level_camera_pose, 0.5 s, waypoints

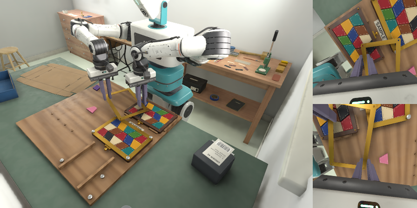R -239 541 756, 0 100 1, -86 0 -51, 16. L -60 541 709, 0 100 0, -86 0 -51, 16. Base. Camera 602, 1 61 79, 100 -2 0
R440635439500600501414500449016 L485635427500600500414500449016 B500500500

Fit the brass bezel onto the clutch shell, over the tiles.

R441635439500600501414500449000 L485635427500600500413500451000 B500500653
